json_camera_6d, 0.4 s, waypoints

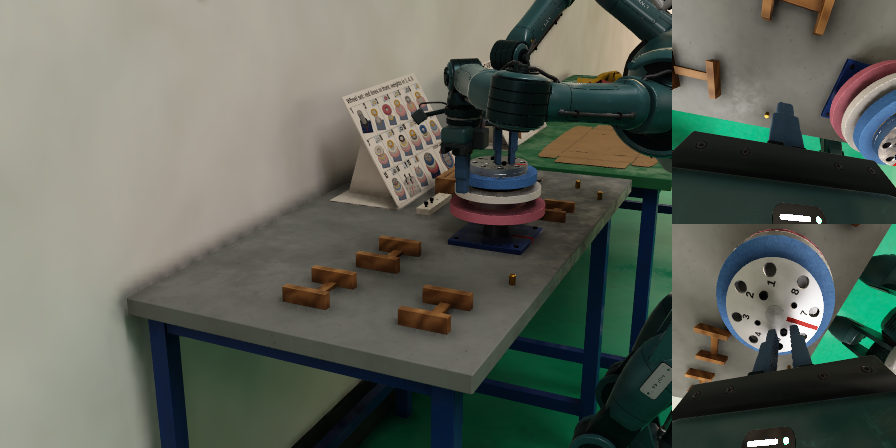R 348 -136 1775, 2 95 31, 100 -3 5, 17. L 239 -72 1629, 3 95 31, 48 -28 83, 0. Base. Camera 620, -3 -95 -31
{"right": {"position": [0.348, -0.136, 1.775], "rotation": [-0.060, -0.312, 0.948, 0.998, -0.034, 0.051], "gripper": 0.017}, "left": {"position": [0.239, -0.072, 1.629], "rotation": [-0.878, -0.124, 0.462, 0.477, -0.282, 0.832], "gripper": 0.000}, "base": [0.000, 0.000, 0.000]}

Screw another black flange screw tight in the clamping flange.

{"right": {"position": [0.348, -0.136, 1.776], "rotation": [-0.807, -0.173, 0.565, 0.591, -0.263, 0.763], "gripper": 0.017}, "left": {"position": [0.239, -0.072, 1.630], "rotation": [-0.878, -0.124, 0.462, 0.477, -0.282, 0.832], "gripper": 0.001}, "base": [0.000, 0.000, 0.000]}
